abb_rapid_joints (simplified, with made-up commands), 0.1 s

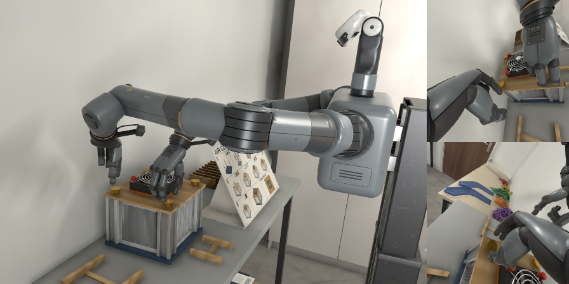R joints 75 16 -67 86 69 -58 11, 520 226 216, 0 0 -100, 29 96 0, 37, tips 17 20 123, 26 74 124, 6 73 125, -13 40 67. L joints 78 78 -74 81 126 -62 -47, 640 319 282, 0 0 -100, -50 87 0, 19, tips 17 -21 124, 26 -71 126, 6 -44 75, -13 -41 66. Torso joints 748. Base. Camera 61 1182 697, 32 -90 -29, -94 -35 6
T_ROB_R: MoveAbsJ [75.0,15.5,-67.0,86.5,68.6,-58.2,10.6], v10, fine, tool0;
T_ROB_R: g_MoveTo 37.0;
T_ROB_R: Set_thumb [16.9,20.0,123.2];
T_ROB_R: Set_index [26.0,73.6,124.5];
T_ROB_R: Set_middle [5.6,73.5,124.6];
T_ROB_R: Set_ring [-13.1,40.3,66.7];
T_ROB_L: MoveAbsJ [78.3,78.3,-73.8,81.4,126.0,-61.8,-47.0], v10, fine, tool0;
T_ROB_L: g_MoveTo 19.5;
T_ROB_L: Set_thumb [16.7,-21.3,123.8];
T_ROB_L: Set_index [25.7,-71.1,125.5];
T_ROB_L: Set_middle [5.6,-43.6,74.9];
T_ROB_L: Set_ring [-13.1,-40.6,66.5];
Set_torso [747.9];
Set_base [0.0,0.0,0.0];

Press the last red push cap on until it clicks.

T_ROB_R: MoveAbsJ [74.5,15.5,-67.3,86.4,68.2,-57.8,10.6], v20, fine, tool0;
T_ROB_R: Set_thumb [17.0,19.8,123.2];
T_ROB_R: Set_index [26.4,73.1,124.4];
T_ROB_R: Set_ring [-13.2,39.8,66.2];
T_ROB_L: g_MoveTo 19.6;
T_ROB_L: Set_thumb [17.4,-21.1,123.7];
T_ROB_L: Set_index [26.0,-71.1,125.5];
T_ROB_L: Set_middle [5.6,-43.6,74.2];
T_ROB_L: Set_ring [-13.2,-40.6,66.6];
